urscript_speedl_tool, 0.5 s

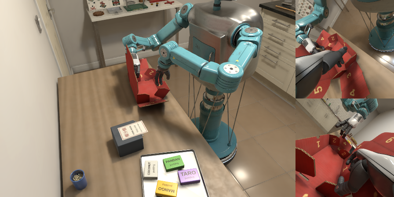R -107 702 1091, -3 96 -26, 22 -25 -94, 28, tips 17 17 107, 16 76 108, 6 43 75. L 33 657 912, -9 92 -38, 29 -34 -89, 0, tips 64 -96 80, 23 -81 105, 5 -84 111. Base. Camera 769, -4 62 78, 100 6 0

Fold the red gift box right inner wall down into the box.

speedl(in_tool([0.000, 0.000, 0.000, 0.00, 0.00, 0.00]), a=5) # right
rq_move(177) # right
set_thumb([-0.002, 0.001, 0.000]) # right
set_index([0.000, 0.000, 0.000]) # right
set_middle([0.000, 0.000, 0.000]) # right
speedl(in_tool([-0.023, -0.005, 0.056, -0.01, -0.01, 0.00]), a=5) # left
rq_move(255) # left
set_thumb([0.000, 0.000, 0.000]) # left
set_index([0.000, 0.000, 0.000]) # left
set_middle([0.000, 0.000, 0.000]) # left
set_base([0.000, 0.000, 0.000])
